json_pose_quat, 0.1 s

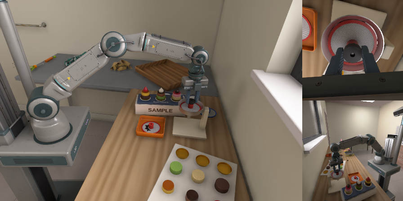R 708 93 177, 0 0 -100, 99 13 0, 32. Base. Camera 477 -672 656, 4 85 -53, 100 -3 3
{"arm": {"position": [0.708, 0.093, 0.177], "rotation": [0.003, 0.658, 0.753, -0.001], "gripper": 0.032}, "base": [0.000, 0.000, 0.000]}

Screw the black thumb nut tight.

{"arm": {"position": [0.708, 0.093, 0.173], "rotation": [0.002, 0.666, 0.746, 0.000], "gripper": 0.000}}
